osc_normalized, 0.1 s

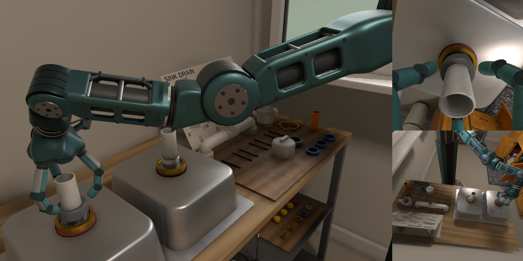R 708 40 186, 0 0 -100, -68 73 0, 67, tips 0 -42 149, 36 21 149, -36 21 149. Base. Camera 431 532 553, 3 -90 -43, -100 -2 -4

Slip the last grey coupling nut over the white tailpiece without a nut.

[-0.004, -0.004, 0.083, 0.000, 0.000, 0.000, 0.09, 0.000, 0.000, 0.000, 0.000, 0.000, 0.000, 0.000, 0.000, 0.000, 0.000, 0.000, 0.000]
